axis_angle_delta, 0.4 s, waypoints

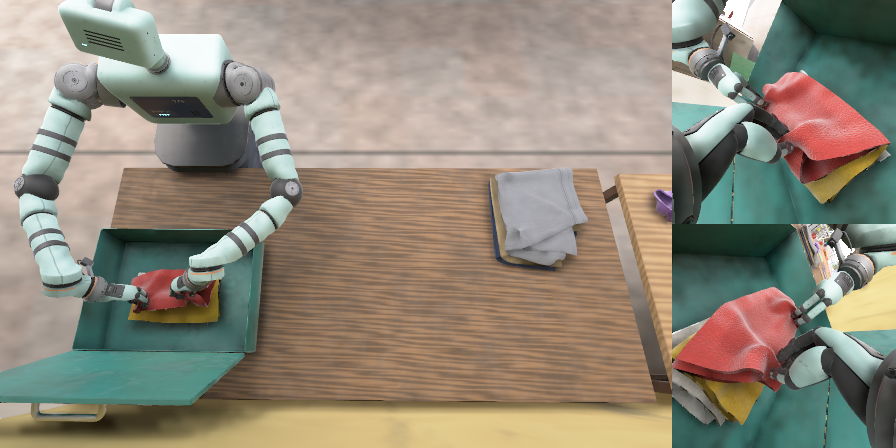R 657 -81 112, 27 0 -96, -5 100 -1, 5, tips 15 33 104, 20 50 105, 4 50 105. L 630 61 107, 26 -1 -97, -7 100 -2, 5, tips 11 -40 102, 18 -54 105, 4 -61 105. Base. Camera 778 482 1135, -33 -1 -94, -1 100 -1

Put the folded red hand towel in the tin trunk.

right position: 0.8 0.0 -0.6; rotation: -0.64 -0.68 -0.36 0.2; gripper: 0.0; thumb: 0.3 3.1 -1.7; index: -0.3 -2.1 -1.0; middle: 0.0 -1.1 -0.5
left position: 0.8 0.0 -0.5; gripper: 0.0; thumb: 0.6 -2.4 -1.5; index: -0.1 2.0 -0.8; middle: 0.0 1.1 -0.4
base: 0.0 0.0 0.0
